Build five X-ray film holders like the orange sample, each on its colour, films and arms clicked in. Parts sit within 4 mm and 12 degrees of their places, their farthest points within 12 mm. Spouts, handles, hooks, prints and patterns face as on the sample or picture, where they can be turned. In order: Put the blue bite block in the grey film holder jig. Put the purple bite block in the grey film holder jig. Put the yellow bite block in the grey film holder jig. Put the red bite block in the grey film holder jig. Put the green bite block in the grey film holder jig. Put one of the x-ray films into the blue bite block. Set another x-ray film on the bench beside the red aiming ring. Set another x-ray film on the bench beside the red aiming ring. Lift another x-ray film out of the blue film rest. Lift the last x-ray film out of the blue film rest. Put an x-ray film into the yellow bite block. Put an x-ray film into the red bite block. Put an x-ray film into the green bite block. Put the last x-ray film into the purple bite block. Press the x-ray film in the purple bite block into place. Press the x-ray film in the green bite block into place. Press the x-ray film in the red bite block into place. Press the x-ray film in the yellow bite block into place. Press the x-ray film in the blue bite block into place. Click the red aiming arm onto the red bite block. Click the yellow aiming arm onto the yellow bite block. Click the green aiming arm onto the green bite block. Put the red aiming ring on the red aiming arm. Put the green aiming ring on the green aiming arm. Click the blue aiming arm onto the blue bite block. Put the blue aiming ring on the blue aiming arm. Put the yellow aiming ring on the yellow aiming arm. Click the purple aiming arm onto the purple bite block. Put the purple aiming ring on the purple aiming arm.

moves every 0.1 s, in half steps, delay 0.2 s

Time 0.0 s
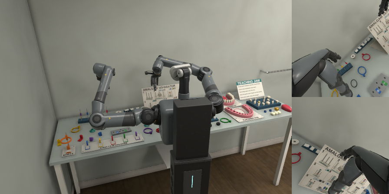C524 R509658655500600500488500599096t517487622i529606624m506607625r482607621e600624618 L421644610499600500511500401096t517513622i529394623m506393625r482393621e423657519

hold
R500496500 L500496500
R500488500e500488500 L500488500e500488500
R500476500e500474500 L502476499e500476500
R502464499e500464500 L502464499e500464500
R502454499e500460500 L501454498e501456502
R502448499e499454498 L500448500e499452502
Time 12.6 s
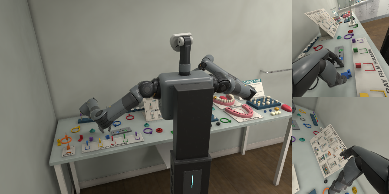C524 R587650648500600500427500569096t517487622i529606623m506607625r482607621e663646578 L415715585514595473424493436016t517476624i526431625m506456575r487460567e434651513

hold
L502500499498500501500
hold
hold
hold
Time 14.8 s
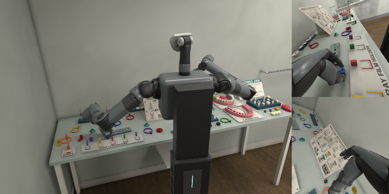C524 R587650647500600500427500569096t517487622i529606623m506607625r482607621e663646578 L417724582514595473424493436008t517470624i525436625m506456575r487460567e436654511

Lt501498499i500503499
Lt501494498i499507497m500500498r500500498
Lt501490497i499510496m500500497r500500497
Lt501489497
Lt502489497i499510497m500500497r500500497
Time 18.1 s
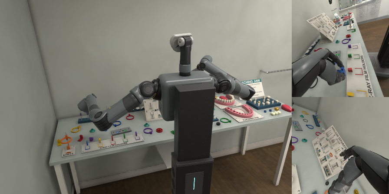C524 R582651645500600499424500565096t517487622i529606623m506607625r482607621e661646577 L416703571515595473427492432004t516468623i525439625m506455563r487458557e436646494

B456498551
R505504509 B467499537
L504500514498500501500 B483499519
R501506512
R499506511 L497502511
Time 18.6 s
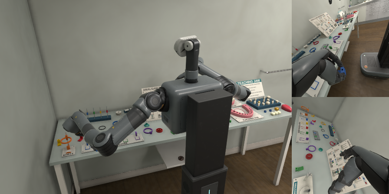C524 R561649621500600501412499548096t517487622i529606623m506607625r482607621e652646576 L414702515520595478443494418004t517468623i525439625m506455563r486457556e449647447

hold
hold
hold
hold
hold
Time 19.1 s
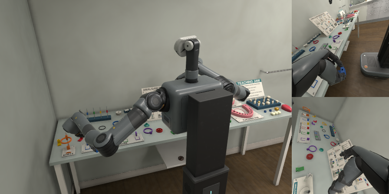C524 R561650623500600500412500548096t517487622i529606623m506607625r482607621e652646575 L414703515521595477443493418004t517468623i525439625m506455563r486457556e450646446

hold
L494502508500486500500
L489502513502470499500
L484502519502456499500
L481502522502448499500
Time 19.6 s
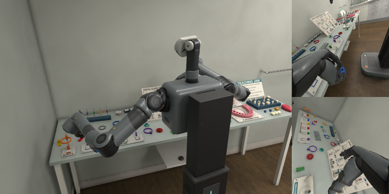C524 R561650622500600500412500547096t517487622i529606623m506607625r482607621e652646575 L414703515521595478447493416004t517468623i525439625m506455563r486457556e450647445

L480504524502444499500
L478504527502440499500
L479504529502438501500
L480504526502440501500
L480504526502440501500
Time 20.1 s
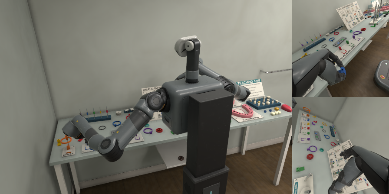C524 R561650622500600500412500547096t517487622i529606623m506607625r482607621e652646575 L409703522529595493493495400004t517468623i525439625m506455563r486457556e456651442

L481504528502438499500
L481506528502438499500
L481506528502440501500
L481506528502440501500
L481504528502438501500
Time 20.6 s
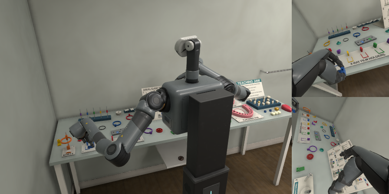C524 R561650622500600500412500547096t517487622i529606623m506607625r482607621e652646575 L403705530528595512548497412004t517468623i525439625m506455563r486457556e463655439

L481504528501438504500
L483506529501438504500
L484506531501438502500
L484506531499440502500
L483506529499440502500
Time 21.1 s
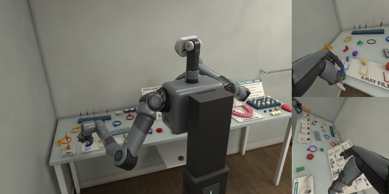C524 R561650622500600500412500547096t517487622i529606623m506607625r482607621e652646575 L397706538515595527588500453004t517468623i525439625m506455563r486457556e471666445

L484506531501438502500
L482508532501438502500
L484508531499438502500
L484512531499442502500
L486516531499446502500
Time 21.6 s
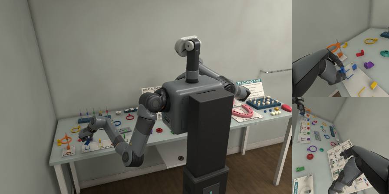C524 R561650622500600500412500547096t517487622i529606623m506607625r482607621e652646575 L392707547496595532600502508004t517468623i525439625m506455563r486457556e476680465

L490516524499458502500
L494514514498472501500
L496512507498482501500
L497508505500488500500
L499504504500494500500t502489497
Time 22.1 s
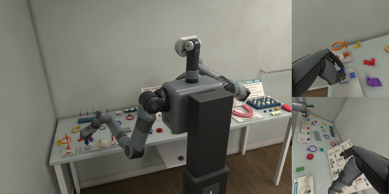C524 R561650622500600500412500547096t517487622i529606623m506607625r482607621e652646575 L388710553481594527587504549004t517468623i525439625m506455563r486457556e476684485

L499502502
L500502500500498500500
L500500500
hold
hold
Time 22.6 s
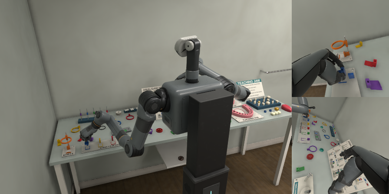C524 R561650622500600500412500547096t517487622i529606623m506607625r482607621e652646575 L387712554479594525584504555004t516468623i525439625m506455563r486457556e476684488

hold
L498512501499502502500
L499524502497504505500
L497532503497504505500
L497532505499504502500
L497524505499502502500
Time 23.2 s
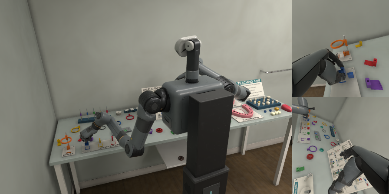C524 R561650622500600500412500547096t517487622i529606623m506607625r482607621e652646575 L387714554478594524584506554004t516468623i525439625m506455563r486457556e477684487

L499518504
L501514504
L501510502
L502506501
L505504503
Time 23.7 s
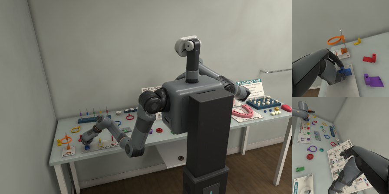C524 R561650622500600500412500547096t517487622i529606623m506607625r482607621e652646575 L386721555476594524585508552004t516468623i525439625m506455563r486457556e477684488

L505504503501500496500e495498497
L503502503504500491500
L498502501505500486500
L496502499504502484500
hold
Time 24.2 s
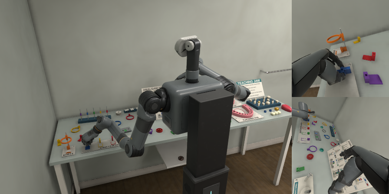C524 R561650622500600500412500547096t517487622i529606623m506607625r482607621e652646575 L387722556479595525585505552004t516467623i525439625m506455563r486457556e476684487

hold
R502500499
hold
hold
hold
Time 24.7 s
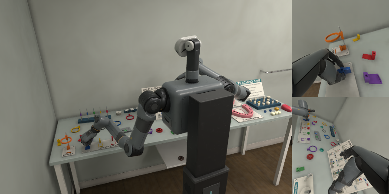C524 R561650622500600500412500547096t517487622i529606623m506607625r482607621e652646575 L387722555486595527586498552004t516467623i525439625m506455563r486457556e476684488

Lt502495499i500506499
R499500502 L500502500t501500500i500501500
Lt500501500i500499500
Lt500502500i500499499
R500500500 Lt500503500i500498499
Lt500503500i500498500
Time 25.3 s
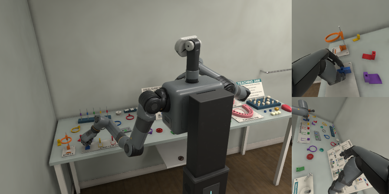C524 R561650622500600500412500547096t517487622i529606623m506607625r482607621e652646575 L387722556486595527586498552006t516469623i525437625m506455563r486457556e476684488

Lt500506500i500494500m500501504r500501504
Lt500506500m500502507r500503506
Li500497500m500501508r500503507
Lt501502500m500500507r500501506
Lm500500505r500500505
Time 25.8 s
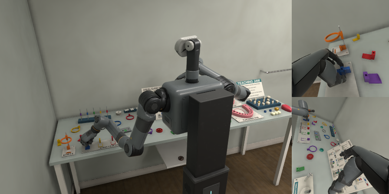C524 R561650622500600500412500547096t517487622i529606623m506607625r482607621e652646575 L387722556486595527586498552015t516475623i526431625m506457568r487459560e476684488

Lm500500503
Lm500500502
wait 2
Le487496491
L498498501e465486472
Le450476460
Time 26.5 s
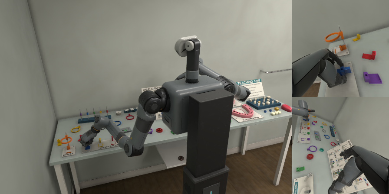C524 R561650622500600500412500547096t517487622i529606623m506607625r482607621e652646575 L387722556486595527586498552016t517476623i526431625m506456575r487460566e476684488

L500498500e443468458
Le443464459
Le443460466
Le444456470
Le446452475
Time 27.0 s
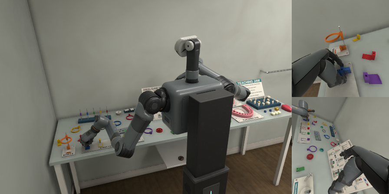C524 R561650622500600500412500547096t517487622i529606623m506607625r482607621e652646575 L387722556485595526585499552016t517476623i526431625m506456575r487460566e463677479

L500500500e447448481
Le464462489
hold
hold
L502500499
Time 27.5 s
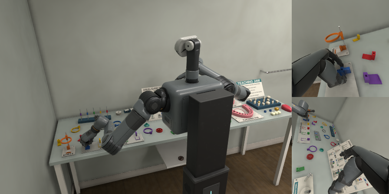C524 R561650622500600500412500547096t517487622i529606623m506607625r482607621e652646575 L386722556485595526585499552016t517476623i526431625m506456575r487460566e450665473

hold
L500498500
L501482502499500498500
L501466504499500496500
L502464516495502495500
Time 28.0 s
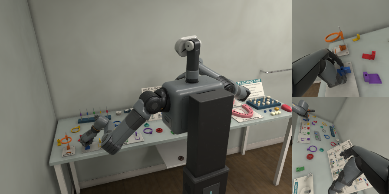C524 R561650622500600500412500547096t517487622i529606623m506607625r482607621e652646575 L387722555486595527585498552016t517476623i526431625m506456575r487460566e450665473

L505474532488506495500
L504482553478510494500
L504490567471514491500e475486590
L505494563473514491500
L504498546479510493500
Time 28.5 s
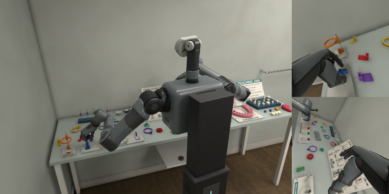C524 R561650622500600500412499547096t517487622i529606623m506607625r482607621e652646575 L388715562491598518587499549016t517476623i526431625m506456575r487460566e446663481

L505500532486506495500
L503500520491504498500
L501500512496504499500
L500502508498502499500
L501500504
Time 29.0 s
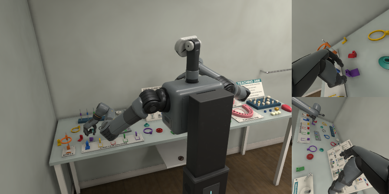C524 R561650622500600500412500547096t517487622i529606623m506607625r482607621e652646575 L389714573497600500591502542016t517476623i526431625m506456575r487460566e444661498

hold
hold
hold
hold
hold
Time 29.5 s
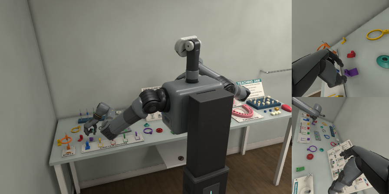C524 R561650622500600500412500547096t517487622i529606623m506607625r482607621e652646575 L389714574498600499591502541016t517476623i526431625m506456575r487460566e444661499

L495512497
L493524496499500502500
L493532496
L495534497
L497528497
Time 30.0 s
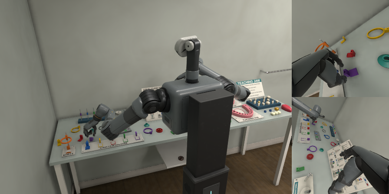C524 R561650622500600500412500547096t517487622i529606623m506607625r482607621e652646575 L388718573497600499591503541016t517476623i526431625m506456575r487460566e445661500

L499518498
L500508500
hold
hold
hold
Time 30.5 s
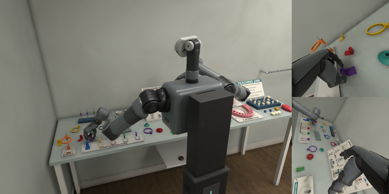C524 R561650622500600500412500547096t517487622i529606623m506607625r482607621e652646575 L387723573497600499591503541016t517476623i526431625m506456575r487460566e446662501

hold
Lt500496500i500505500
hold
Lt500496500i500505500
Lt500496500i500505500
Li500505500
Lt500497500i500505500
Lt500501500i500501500
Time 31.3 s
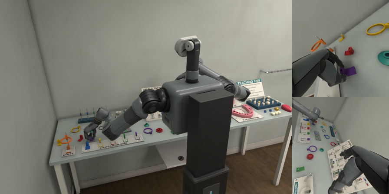C524 R561650622500600500412500547096t517487622i529606623m506607625r482607621e652646575 L387723573497600499591504541009t517472623i525437625m506456575r487460566e446662501

Lt500496499i499504498m500500499
Lt501492498i500508497m500500497r500500497
Lt501489497i499510496
Li499509497m500500497r500500497
Lm500500497r500500497
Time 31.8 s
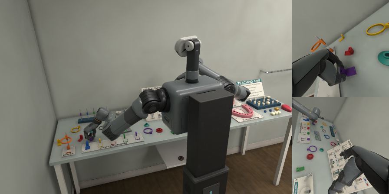C524 R561650622500600500412500547096t517487622i529606623m506607625r482607621e652646575 L387723573497600499591504541006t517471623i525440625m506456574r487460566e446662501

Lm500500497r500500497
Lm500500497
Lm500500497r500500497
L500492500
L500478500t503491498m500500497r500499497
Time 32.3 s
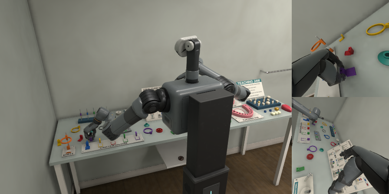C524 R561650622500600500412500547096t517487622i529606623m506607625r482607621e652646575 L387723573497600499591504541004t516469623i525440625m506456569r487460561e446662501

L502462499
L506452498500504500500
L515452500498514501500m500499498r500499499e485484475
L527460501498528499500
L540474504499542498500
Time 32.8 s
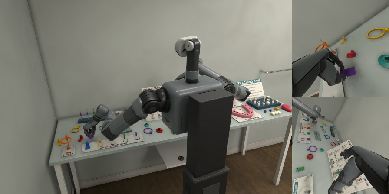C524 R561650622500600500412500547096t517487622i529606623m506607625r482607621e652646575 L388716573497600499592504540005t517469623i525440625m506456565r487459557e445661499

L553486504499552498500
L559494503497560497500
L561500504497562497500
L562502506499564496500e489474445
L562500506499564496500e486468450
